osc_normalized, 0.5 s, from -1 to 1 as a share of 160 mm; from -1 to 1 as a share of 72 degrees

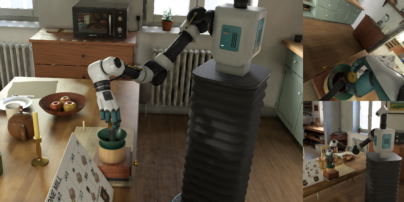R 564 -283 240, 1 -1 -100, 50 87 0, 41, tips 15 19 124, 24 74 125, 7 74 125, -10 40 66, -21 40 59. Base. Camera 1534 464 902, -79 -46 -41, -52 85 4

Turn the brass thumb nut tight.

[-0.003, 0.000, 0.004, 0.001, -0.003, 0.005, 0.37, 0.000, 0.032, 0.002, 0.000, -0.014, 0.000, 0.000, -0.022, 0.000, 0.000, 0.000, 0.000, 0.000, 0.000, 0.000, 0.000, 0.000, 0.000]
